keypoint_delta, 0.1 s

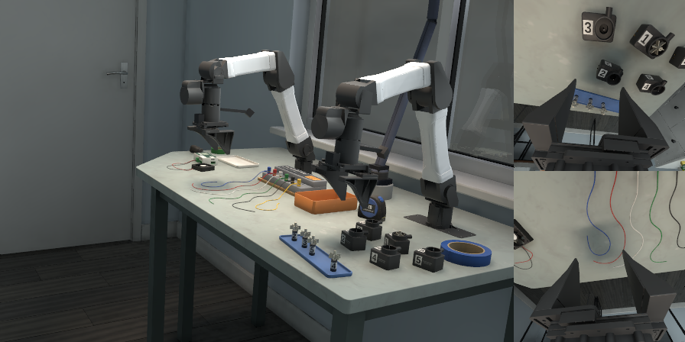R -87 350 1876, 2 100 0, 53 -1 -85, 75. L 254 360 1382, -5 100 -5, 52 -2 -85, 75. Camera 466, 1 22 98, 100 -7 0

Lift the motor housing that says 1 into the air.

L534505497470497488476494492
